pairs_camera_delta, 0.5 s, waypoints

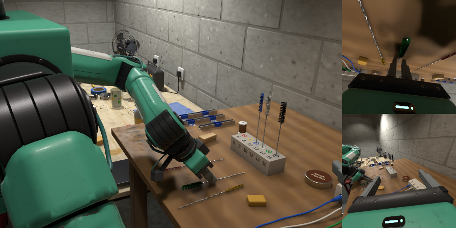R 338 85 530, 2 -31 95, 99 -10 -6, 110. L 101 165 842, 55 63 55, -44 -35 83, 14. Camera 488, 1 -93 -38

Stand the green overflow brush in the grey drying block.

R: position x=+0 y=+0 z=+0 rotation rx=+0.0 ry=+0.0 rz=-0.1 | L: position x=+0 y=+8 z=+3 rotation rx=+0.5 ry=+0.3 rz=+0.5
